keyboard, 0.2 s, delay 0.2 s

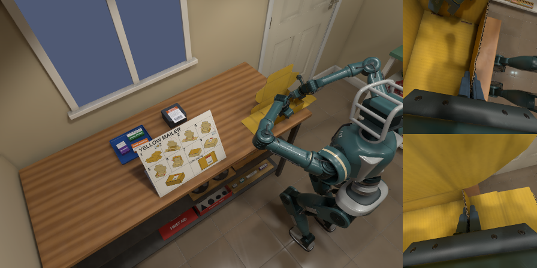R 521 1204 1224, -31 83 47, 84 0 54, 3. L 460 1200 1053, 36 90 25, 55 1 -83, 4. Base. Camera 2095, -4 79 61, 100 5 0

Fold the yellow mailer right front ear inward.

R> f1 z2 L> z11
